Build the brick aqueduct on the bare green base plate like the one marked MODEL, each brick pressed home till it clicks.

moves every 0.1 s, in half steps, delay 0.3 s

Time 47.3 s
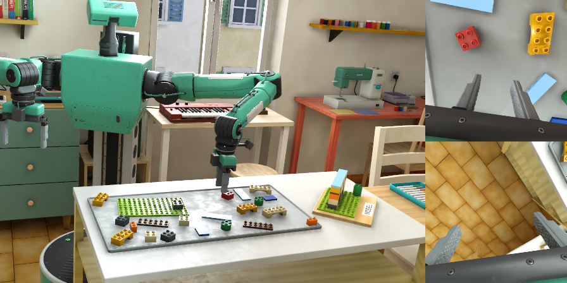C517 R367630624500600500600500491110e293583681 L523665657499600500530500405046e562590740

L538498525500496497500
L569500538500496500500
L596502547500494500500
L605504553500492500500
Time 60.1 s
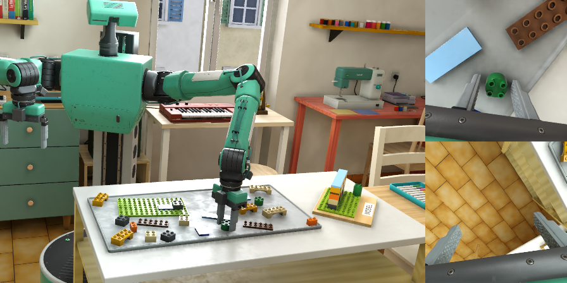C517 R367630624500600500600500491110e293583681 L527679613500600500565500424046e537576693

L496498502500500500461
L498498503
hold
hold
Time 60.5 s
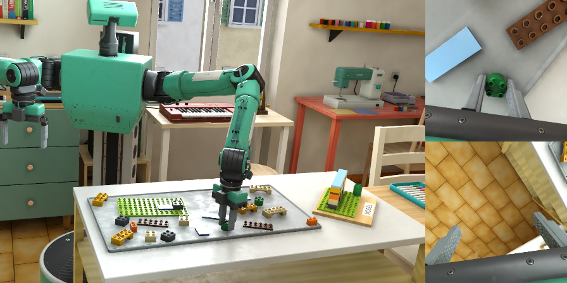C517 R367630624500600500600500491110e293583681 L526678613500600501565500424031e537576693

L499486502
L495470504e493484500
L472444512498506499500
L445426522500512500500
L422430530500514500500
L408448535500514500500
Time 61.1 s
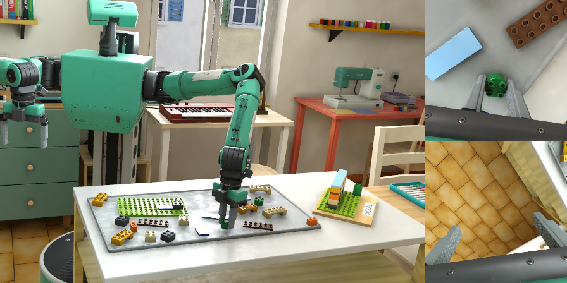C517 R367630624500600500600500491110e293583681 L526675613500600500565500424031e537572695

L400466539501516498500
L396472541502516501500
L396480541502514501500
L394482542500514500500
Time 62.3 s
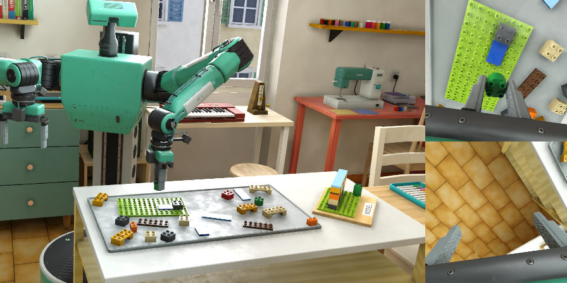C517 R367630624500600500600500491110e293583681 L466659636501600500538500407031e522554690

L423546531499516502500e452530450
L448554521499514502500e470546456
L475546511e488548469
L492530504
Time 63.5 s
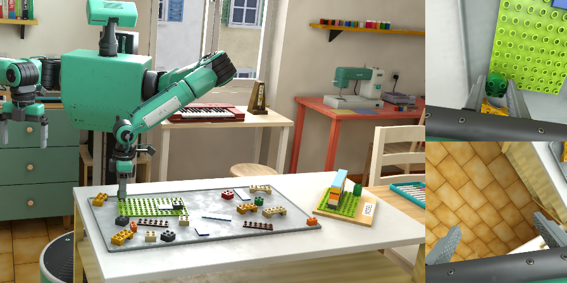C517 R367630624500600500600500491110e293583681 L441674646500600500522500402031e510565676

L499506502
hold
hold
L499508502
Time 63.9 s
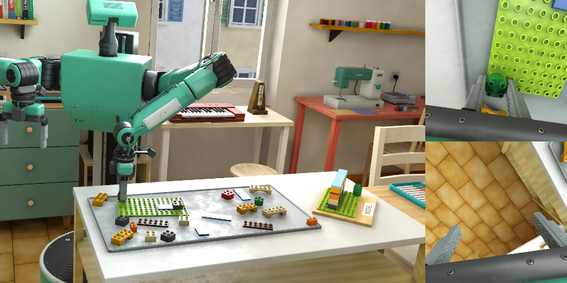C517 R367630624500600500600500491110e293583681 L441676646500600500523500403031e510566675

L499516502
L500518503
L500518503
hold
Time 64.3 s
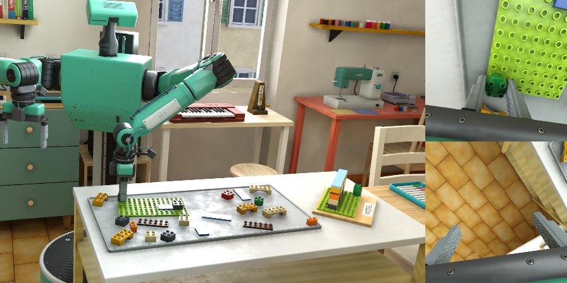C517 R367630624500600500600500491110e293583681 L441677646501600500523500403031e510566675

hold
L500510503
L500502503501500498512
hold
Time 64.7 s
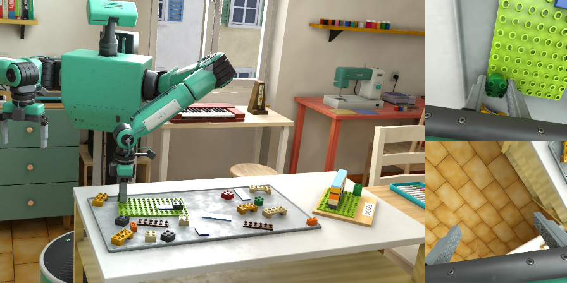C517 R367630624500600500600500491110e293583681 L441677646500600500523500403031e510567675

L499500504
hold
L498494503
L499468502
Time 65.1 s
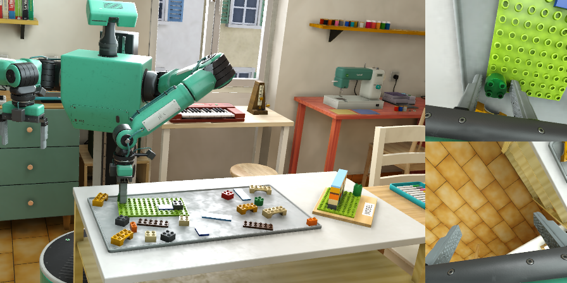C517 R367630624500600500600500491110e293583681 L441677646501600501523500403043e509566675

L503436502499500502504
L518412506
L533410509
L527440507
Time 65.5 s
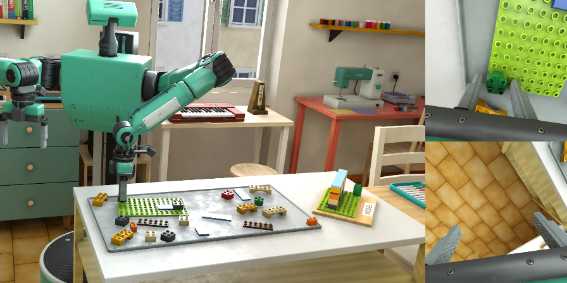C517 R367630624500600500600500491110e293583681 L441671646501600500523500403047e511563677

L512478504501500498500
hold
L497500500
hold
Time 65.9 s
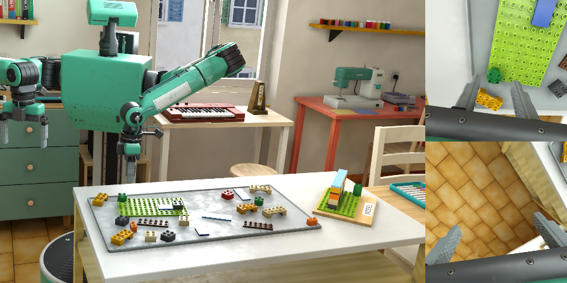C517 R367630624500600500600500491110e293583681 L446658647500600500523500403047e518558684

hold
hold
hold
hold
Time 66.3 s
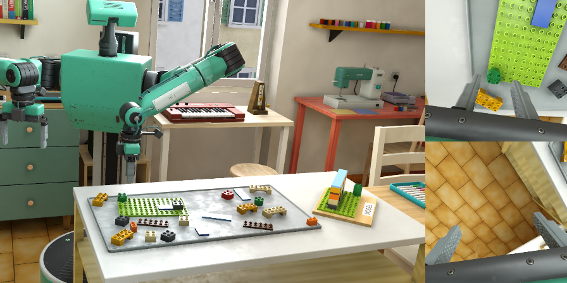C517 R367630624500600500600500491110e293583681 L446659647501600501523500403047e518558684

L502498501
L506496499498500499500
L514492495497498498500
L523488492497498498500
L531486491496496495500
L539482486495496494500e507484515
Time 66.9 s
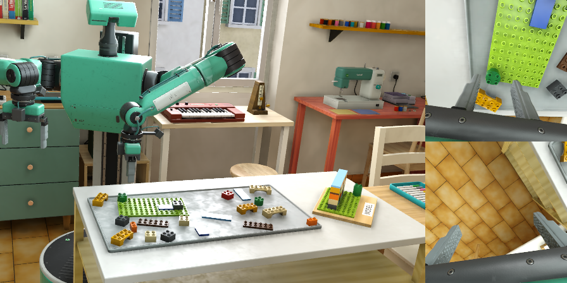C517 R367630624500600500600500491110e293583681 L447658646502600500523499403047e518557685

L546478484493494493500e506478519
L552474483493494493500e510478524
L561470485494494491500e513478529
L569466483493492490500e515476533
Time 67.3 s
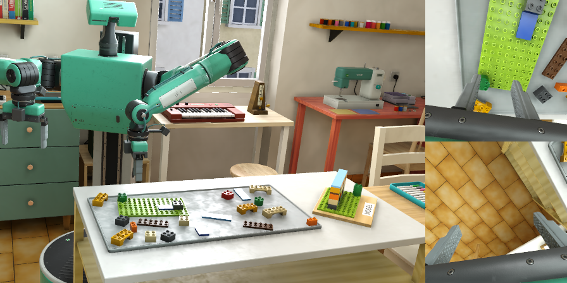C517 R367630624500600500600500491110e293583681 L455655643506600496526495404047e521554689

L576462483493490490500e517474537
L583460484491490489500e518474543
L588456487491490489500e520476547
L593454494491488489500e523476551
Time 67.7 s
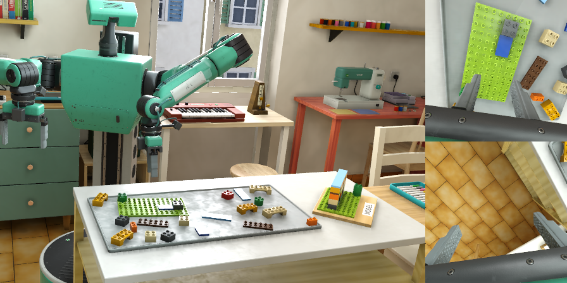C517 R367630624500600500600500491110e293583681 L469648639512599492531488406047e525549697

L597452499493486490500e525476555
L601452504491486491500e524480559
L603452508491486491500e524484562
L605452514494486491500e526488563
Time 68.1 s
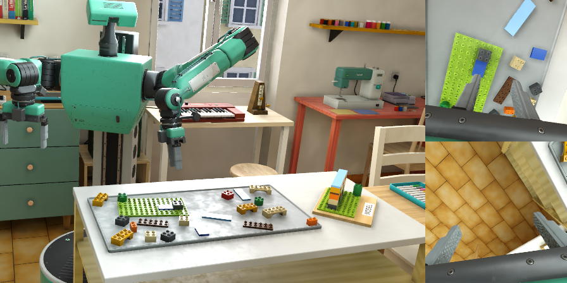C517 R367630624500600500600500491110e293583681 L489639637520597487538480410047e531544709

L608454521494484491500e526492563
L606458527495484494500e526496566
L603464535496484495500e526502566
L602468539496484495500e528508567
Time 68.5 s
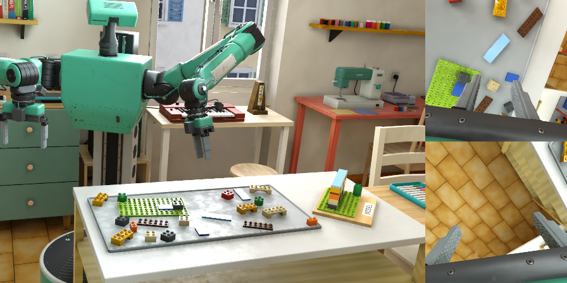C517 R367630624500600500600500491110e293583681 L511630639526595485546473415047e538542724

L599474544497484498500e528514567
L594482548497486500500e526520566
L589490552499486502500e526526563
L580498553500488503500e527532559
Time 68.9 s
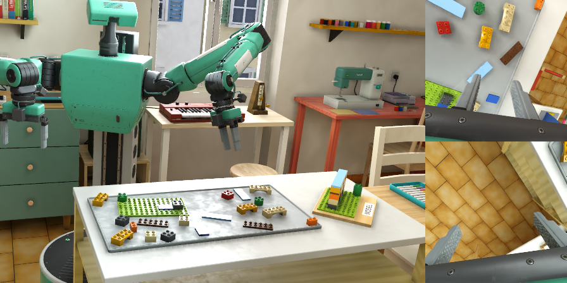C517 R367630624500600500600500491110e293583681 L533624646530594485554470422047e544544739

L575506554502488504500e527538554
L566514552502490504500e526542549
L557522551503492507500e524546545
L548528547503494507500e524550539
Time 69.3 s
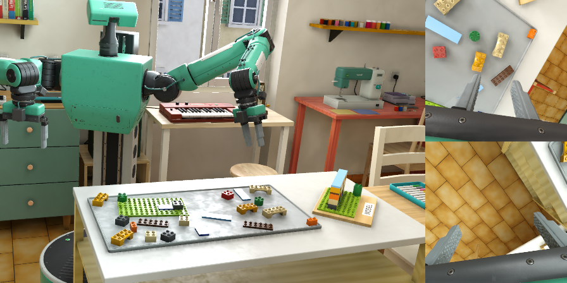C517 R367630624500600500600500491110e293583681 L550624656528595487562472427047e550551753

L541532542504496508500e524556532
L533536536504496508500e523558526
L524540532503498510500e522560521
L517540527503502510500e520558517
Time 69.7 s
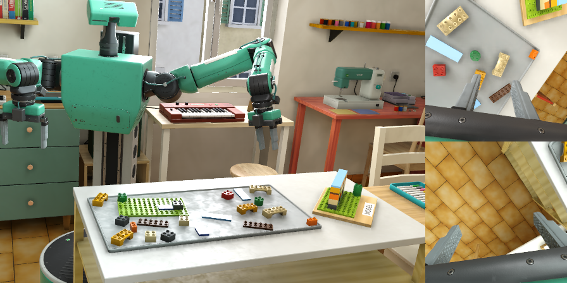C517 R367630624500600500600500491110e293583681 L561630665523597490567477429047e555561763

L511540523505504511500e517558510
L504542515506504509500e516556502
L499542512504504508500e514556501
L495538506504506508500e514554495
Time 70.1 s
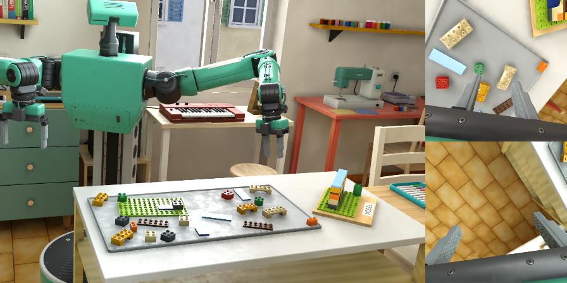C517 R367630624500600500600500491110e293583681 L566639671515599492568484428047e559573768

L492536504504508508500e511552491
L490534500504510508500e510546490
L488530496503508507500e508540486
L485526494504508505500e507538483
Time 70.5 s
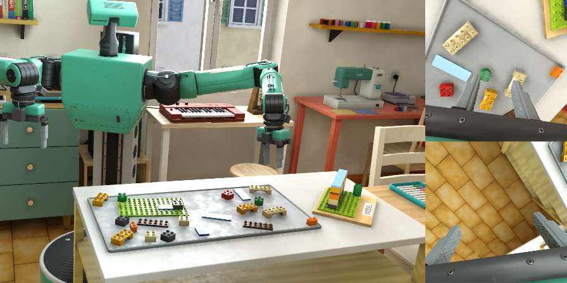C517 R367630624500600500600500491110e293583681 L565648672509599495565490425047e562583768

L483524493504510505500e506536477
L484520491502510504500e505532479
L486518492502510504500e504528481
L486514492503508502500e504526478
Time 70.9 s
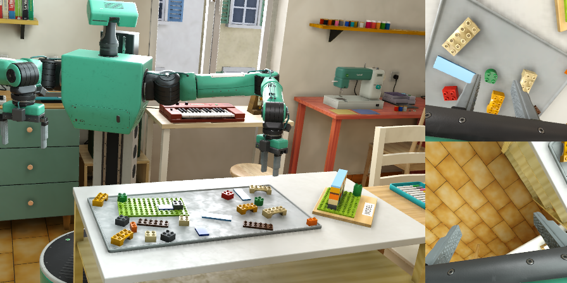C517 R367630624500600500600500491110e293583681 L562654670504600497560495420047e563591765

L487512491503508502500e503520482
L487510491502508501500e502516480
L489508492502508501500e502512484
L490504493502506501500e502512484
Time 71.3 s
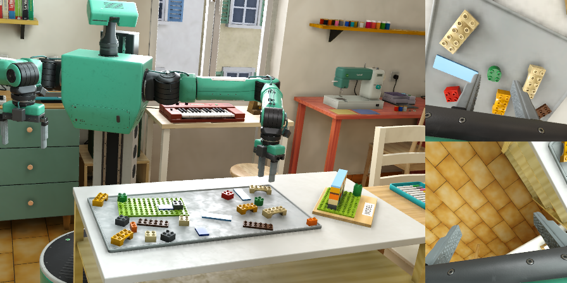C517 R367630624500600500600500491110e293583681 L560658668501600499555498417047e564596762

L491504496502504501500e502510484
L492502497500504500500e501508488
L494500495500504500500
hold
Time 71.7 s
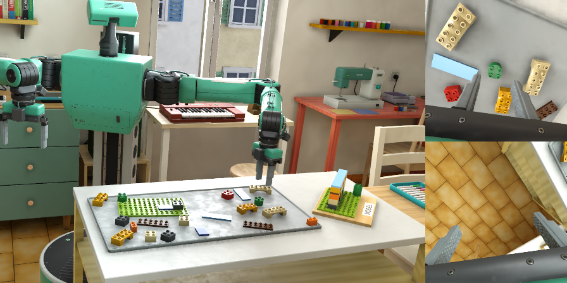C517 R367630624500600500600500491110e293583681 L558660666500600500551500414047e564599759

L496498499
hold
hold
hold
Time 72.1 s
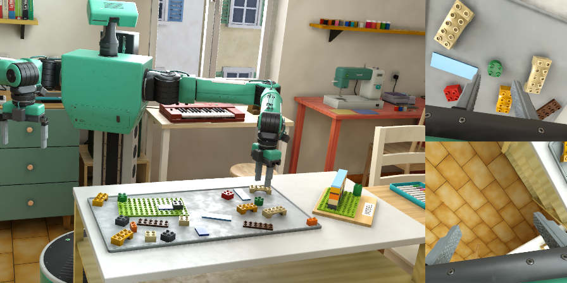C517 R367630624500600500600500491110e293583681 L557660665500600501550500413047e564599758

L496530502
L494562501
L494576501
L497564500498500499500
L498548503
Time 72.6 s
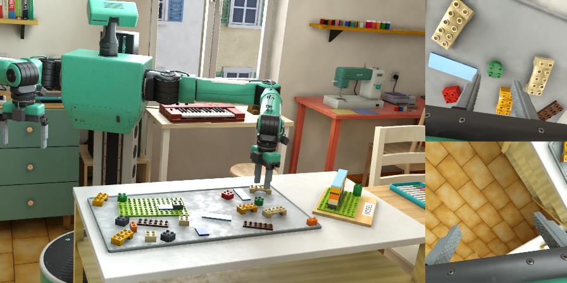C517 R367630624500600500600500491110e293583681 L557667665500600501550500413047e564599757

L499528502
L499514502
hold
hold
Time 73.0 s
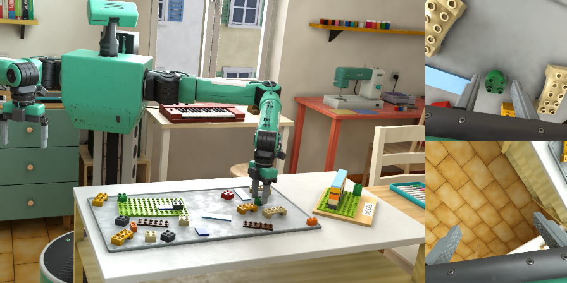C517 R367630624500600500600500491110e293583681 L556678665501600500550500413047e564599756

L498496503500500500460
L498496503500500500460
L499496502500500500461
hold
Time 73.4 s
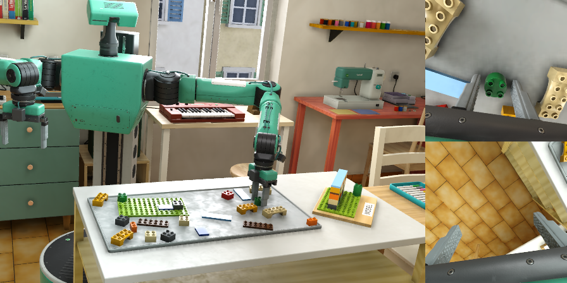C517 R367630624500600500600500491110e293583681 L556678665501600500550500413040e564599755

hold
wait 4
L499486502
L494472501
L470448498500502500500
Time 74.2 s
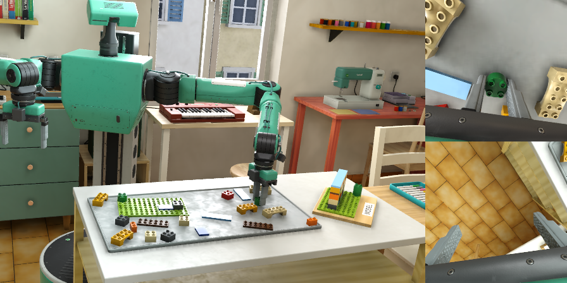C517 R367630624500600500600500491110e293583681 L556678665500600500550500413031e564599755

L440430494500506500500
L413432487500508500500
L400448485500508500500
L392462482500508500500
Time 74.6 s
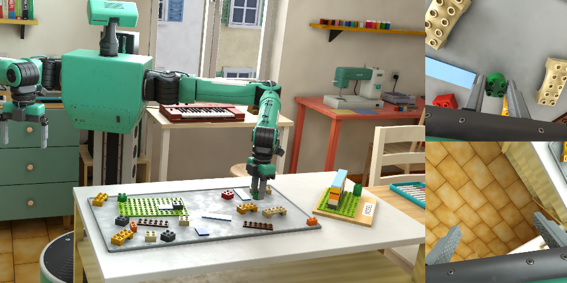C517 R367630624500600500600500491110e293583681 L551669664501600500548500412031e564599756

L393470484500506500500
L390474485502506501500
L387476482500508503500
L387480482499508502500
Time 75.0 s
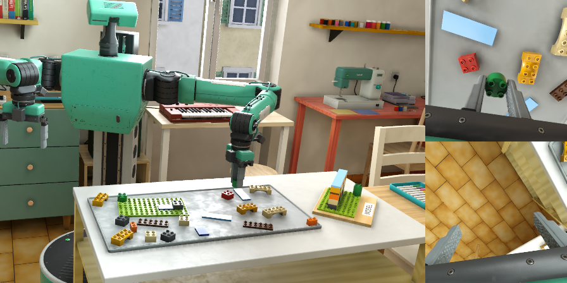C517 R367630624500600500600500491110e293583681 L529660661501600500543499410031e564600747

Re504500498 L388484484500508500500e483506418
L388486484500508500500e478500410
L388486481500508500500e472504408
L387492482502508501500e466508404
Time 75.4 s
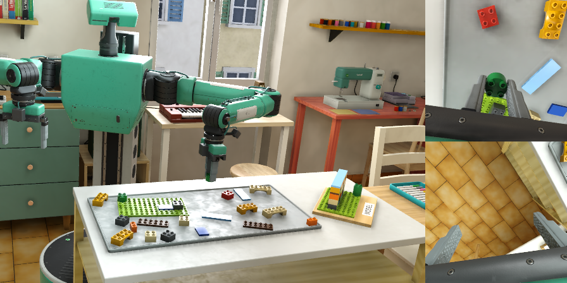C517 R367630624500600500600500491110e293583681 L506657657501600500538500408031e561603732

L387496482500508503500
L387498482499506502500
L388500484500506500500
L387504482500508500500
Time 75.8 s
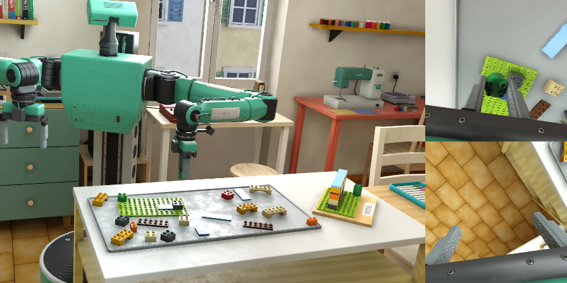C517 R367630624500600500600500491110e293582681 L483655653500600500533500406031e554604713

L387508482500508500500e432508406
L388516484499508502500e429506414
L396524484499508502500
L415540488500508500500
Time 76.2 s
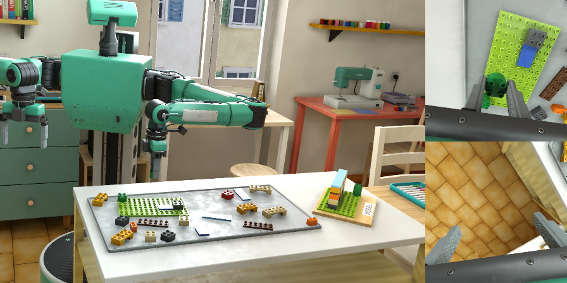C517 R367630624500600500600500491110e293583681 L459656649501600501528500404031e541606693

L439552493500506500500
L468544497499504502500
L490528500
L500512503
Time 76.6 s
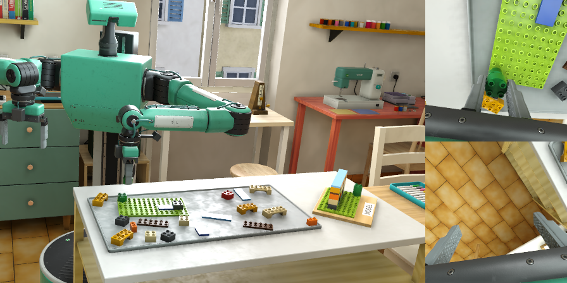C517 R367630624500600500600500491110e293583681 L441664647501600501523500403031e528610680

L500504503
hold
hold
L500504500
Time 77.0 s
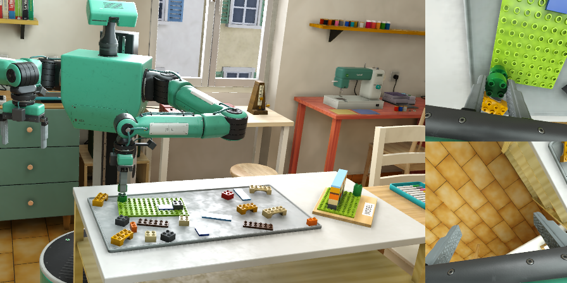C517 R367630624500600500600500491110e293582681 L440668646500600500522500402031e527612680

L501510496501502498500
L501512498
L500508500
L499504502
hold
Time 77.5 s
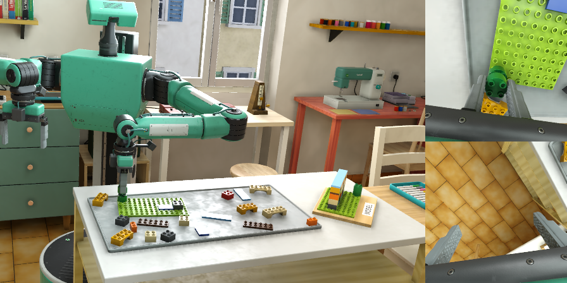C517 R367630624500600500600500491110e293583681 L440670646501600501521501402031e526613679

L500500503
hold
hold
L500508503
L500516503
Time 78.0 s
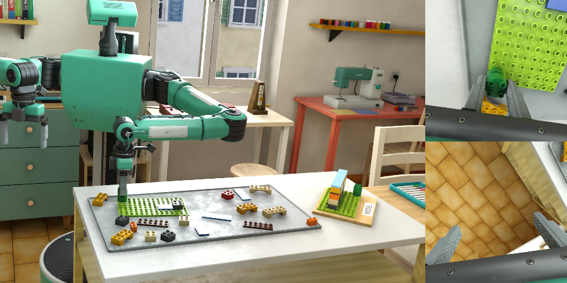C517 R367630624500600500600500491110e293583681 L440671646501600500521500402031e527613679

L500520503
L500518503
L500518503
hold
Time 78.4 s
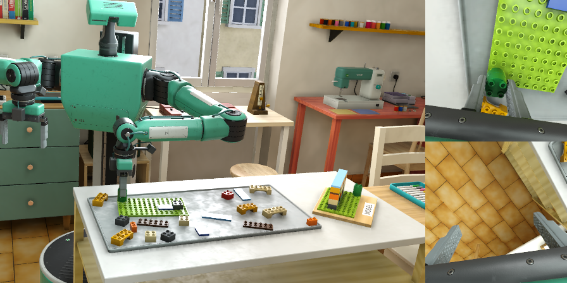C517 R367630624500600500600500491110e293582681 L440672646501600500521500402031e527614680

hold
L499510504
L498502506500500500512
hold
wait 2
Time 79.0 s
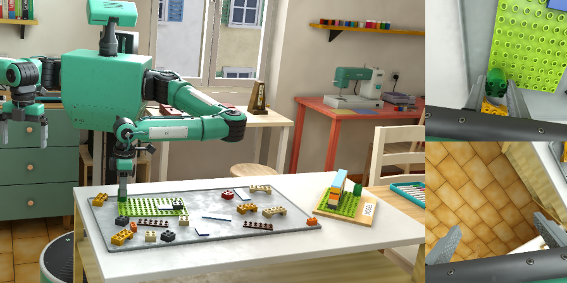C517 R367630624500600500600500491110e293583681 L440672646501600500521500402031e527614680

L499492502
L499474502
L502456497500498500504
L522450474500488500500
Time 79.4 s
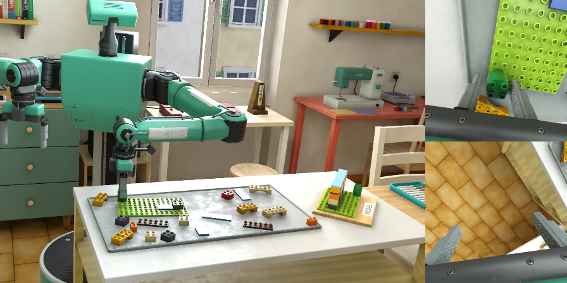C517 R367630624500600500600500491110e293583681 L440672646501600500521500402043e527614680

L541456446500476500500e511474505
Re504498498 L557474425500470500500
L561490418500470500500
L564502418500470500500
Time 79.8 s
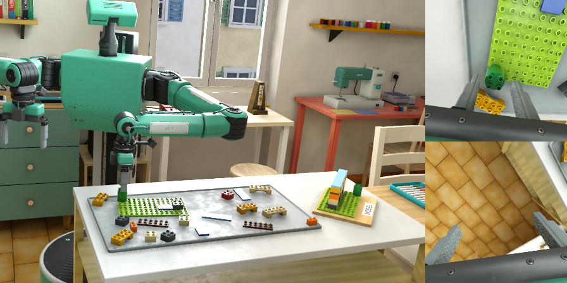C517 R367630624500600500600500491110e293583681 L443664642501600500527500404047e528609680

L564508418498468499500
L563510417498468499500
L561510418498470499500
L561512418498470499500
